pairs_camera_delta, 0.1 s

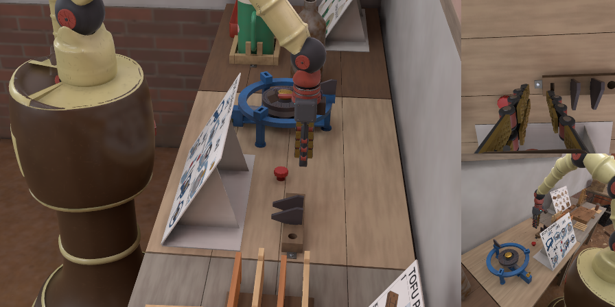R 184 4 1793, 2 83 56, -11 56 -82, 27. Base. Camera 1130, -1 -84 -55

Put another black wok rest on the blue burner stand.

position x=-15 y=+41 z=-31 rotation rx=-0.5 ry=+0.0 rz=+0.1 | base forward=+0 left=+0 turn_left=+0.0
